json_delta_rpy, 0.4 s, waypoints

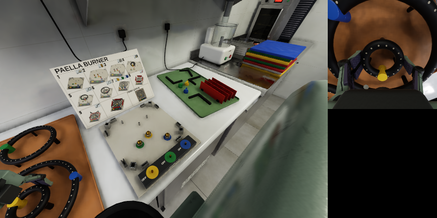R 527 202 40, 0 0 -100, -74 68 1, 94. Base. Head -40 43. Camera 219 -53 488, 56 -47 -68, -64 -76 0

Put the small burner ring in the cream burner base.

{"arm": {"rotation": {"roll": 0.0, "pitch": 0.0, "yaw": 0.1}, "grip": 0.70}, "base": {"forward": 0.0, "left": -0.1, "turn_left": 0.0}}
